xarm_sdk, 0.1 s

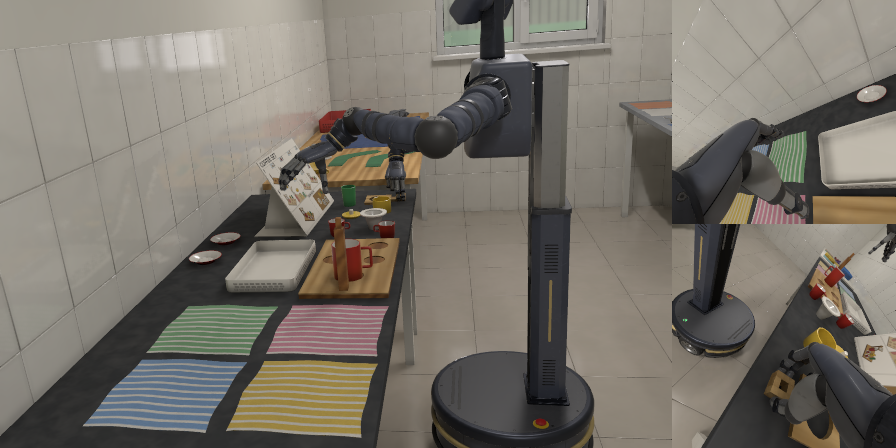R 390 -467 18, 0 0 -100, -4 100 0, 30, tips 15 24 124, 24 69 125, 7 69 125, -10 40 60, -21 39 54. L 551 358 283, 24 10 -97, -88 -39 -26, 96, tips 15 12 123, 21 -104 125, 4 -106 126, -13 -106 122, -28 -104 102. Base. Camera 108 1954 706, 21 -93 -31, -98 -20 -8
right.set_servo_cartesian([390.2, -466.7, 17.9, 179.9, -0.2, -177.9])
right.set_gripper_position(265)
right.move_thumb(14.9, 24.2, 124.4)
right.move_index(24.2, 69.0, 125.4)
right.move_middle(7.1, 69.3, 125.2)
right.move_ring(-9.5, 39.9, 59.9)
right.move_little(-21.0, 39.2, 54.3)
left.set_servo_cartesian([550.8, 357.6, 283.3, -165.1, -0.3, -66.1])
left.set_gripper_position(850)
left.move_thumb(14.7, 12.1, 123.0)
left.move_index(20.7, -104.1, 124.7)
left.move_middle(3.9, -106.2, 125.5)
left.move_ring(-12.7, -106.4, 121.9)
left.move_little(-28.0, -104.1, 102.4)
base.move(0.0, 0.0, 0.0)

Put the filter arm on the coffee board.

right.set_servo_cartesian([389.7, -466.0, 21.7, 179.9, -0.2, -177.9])
right.set_gripper_position(135)
right.move_thumb(17.9, 54.2, 114.4)
right.move_index(22.2, 53.0, 121.4)
right.move_middle(6.1, 55.3, 120.1)
right.move_ring(-9.6, 40.0, 58.7)
right.move_little(-20.7, 40.1, 53.0)
left.set_gripper_position(846)
left.move_thumb(14.6, 12.3, 123.3)
left.move_index(20.7, -105.7, 124.5)
left.move_middle(3.9, -106.5, 125.5)
left.move_ring(-12.6, -105.8, 122.0)
left.move_little(-28.4, -104.7, 101.6)
